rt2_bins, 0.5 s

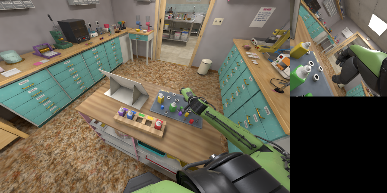R 526 -449 167, 46 -36 -81, 87 0 49, 36, tips 15 21 124, 24 72 125, 6 72 125, -10 40 66. Base. Head -17 46. Camera 127 -24 686, 66 -21 -72, -30 -95 0

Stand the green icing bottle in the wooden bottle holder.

0 129 131 121 164 140 71 160 128 128 128 128 128 128 128 128 128 128 128 128 128 128 128 128 128
